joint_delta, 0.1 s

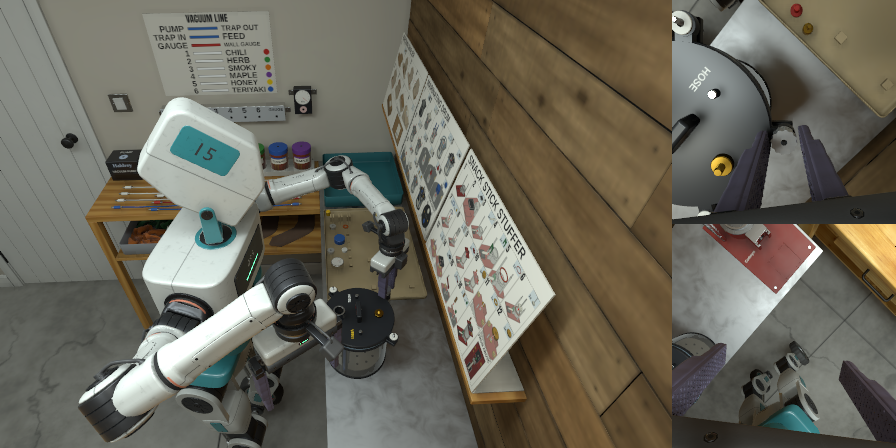R joints 162 50 -126 88 -49 115 -101, 359 -338 1294, 0 0 -100, -72 -70 0, 128. L joints 104 23 -93 82 -78 95 30, 506 99 1056, 0 0 -100, 48 88 1, 33. Torso joints 394. Base. Camera 481 -702 1997, -11 75 -66, 99 15 -1

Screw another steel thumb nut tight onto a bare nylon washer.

L500499500500500500502488 B500500500
